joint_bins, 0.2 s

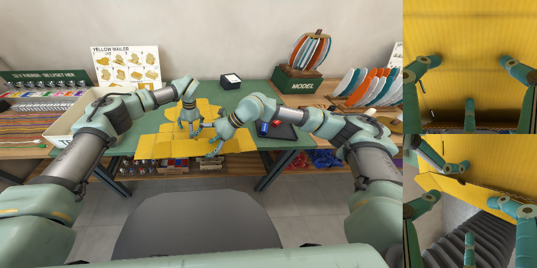R joints 76 42 -81 112 -103 67 -21, 454 -46 885, 2 63 -78, -38 -71 -59, 87, tips 0 -58 147, 32 20 145, -50 29 147. L joints 84 7 -89 63 -129 107 -36, 578 20 837, -1 1 -100, 53 -85 -1, 100, tips 0 59 147, 51 -28 147, -49 -29 147. Torso joints 296. Base. Camera 94 -6 1331, 68 -4 -73, -6 -100 0

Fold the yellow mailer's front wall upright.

128 128 128 128 128 128 128 202 128 128 128 133 131 126 128 128 128 128 128 128 128 128 128 128 176 128 127 128 128 128 128 128 128 128 128 128 128 128
